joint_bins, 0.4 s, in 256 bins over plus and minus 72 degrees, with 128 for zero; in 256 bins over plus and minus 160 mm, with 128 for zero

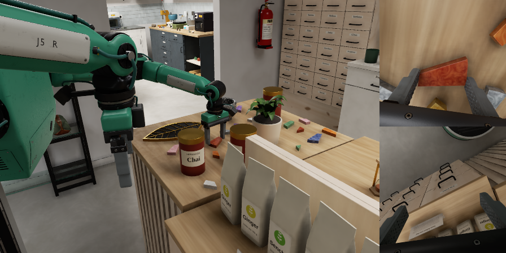R joints -13 126 24 132 122 -73 49, 393 -311 289, 0 0 -100, 0 100 0, 110. L joints 81 35 -94 72 -95 79 -26, 705 259 22, -1 1 -100, -90 -45 0, 70. Torso joints 706. Base. Camera 450 -820 581, 13 90 -41, 99 -16 -5

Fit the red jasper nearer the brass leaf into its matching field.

128 128 128 128 128 128 128 255 130 129 128 130 129 130 128 139 128 128 128 128
